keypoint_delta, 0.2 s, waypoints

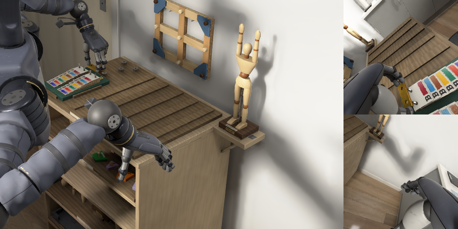R -41 852 1114, 0 100 0, 84 0 55, 96, tips 15 -12 123, 21 106 124, 4 106 125, -13 107 122, -28 104 102. L -261 1012 1974, 1 100 0, -69 1 72, 52, tips 15 -11 124, 23 -77 125, 6 -77 125, -10 -43 56, -22 -42 50. Base. Camera 1109, 2 53 85, 100 -4 0

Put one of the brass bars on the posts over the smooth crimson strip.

R501500500 L495505497510500488489500508t500489499i500505500m500505499r500500500l500500500
